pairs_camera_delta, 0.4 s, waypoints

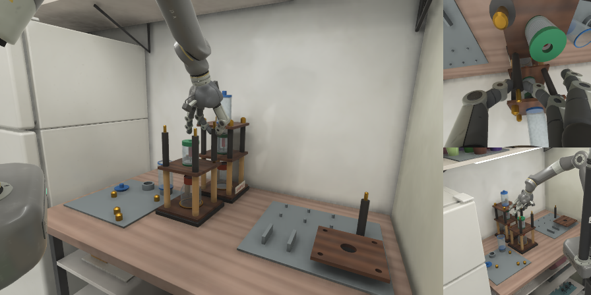R -26 -63 854, 20 78 59, -79 -23 57, 15, tips 0 -19 175, 30 96 176, 0 19 177, -30 95 176. Base. Camera 417, 2 -98 -21

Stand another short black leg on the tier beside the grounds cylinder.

position x=+0 y=+13 z=+3 rotation rx=-0.5 ry=-0.1 rz=+0.3 grip=-14 thumb thumb_x=+0 thumb_y=+26 thumb_z=-12 index index_x=+0 index_y=+0 index_z=+0 middle middle_x=+0 middle_y=-42 middle_z=-23 ring ring_x=+0 ring_y=+0 ring_z=+0 | base forward=+0 left=+0 turn_left=+0.0
